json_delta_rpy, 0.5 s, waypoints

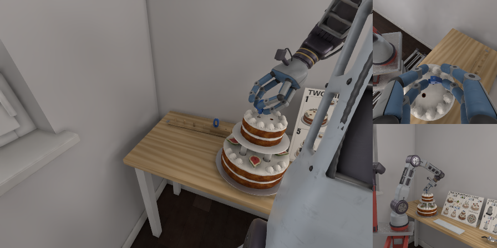R 627 -250 275, 12 62 -77, 99 -15 3, 23, tips 19 -19 146, 18 19 147, -18 22 148, -18 -21 148. Base. Head -26 34. Camera 323 152 507, 74 -36 -57, -43 -90 0

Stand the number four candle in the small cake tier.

{"arm": {"position": {"x": -4.1, "y": 5.3, "z": -3.6}, "rotation": {"roll": -13.9, "pitch": 2.3, "yaw": 28.4}, "thumb": {"thumb_x": 0.0, "thumb_y": -0.2, "thumb_z": 0.1}, "index": {"index_x": 0.0, "index_y": -0.1, "index_z": 0.0}, "middle": {"middle_x": 0.0, "middle_y": -9.9, "middle_z": -3.4}, "ring": {"ring_x": 0.0, "ring_y": 9.4, "ring_z": -3.6}}}
